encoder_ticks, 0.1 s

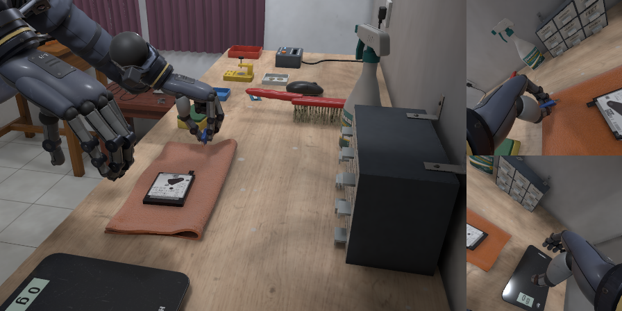R joints 71 58 -56 137 60 -97 68, 440 -197 990, 0 1 -100, 100 2 0, 70, tips 15 4 125, 21 89 125, 4 89 126, -12 89 121, -28 91 108. L joints 29 35 -45 133 2 -101 64, 479 166 862, 22 4 -98, -95 -23 -22, 4, tips 14 -34 124, 24 -52 126, 6 -54 125, -10 -43 56, -22 -42 51. Torso joints 630. Camera 710 -601 1233, -20 86 -47, 98 22 0
2861,2708,1407,3610,2734,944,2822,70,15,4,125,21,89,125,4,89,126,-12,89,121,-28,91,108,2377,2449,1530,3560,2074,895,2774,4,14,-34,124,24,-52,126,6,-54,125,-10,-43,56,-22,-42,51,630

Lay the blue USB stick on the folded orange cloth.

2861,2707,1407,3610,2733,944,2822,70,15,4,125,21,90,126,4,90,126,-12,89,121,-28,91,108,2335,2477,1488,3589,2039,963,2766,0,17,-51,119,21,-42,122,6,-47,122,-10,-44,55,-22,-42,51,630
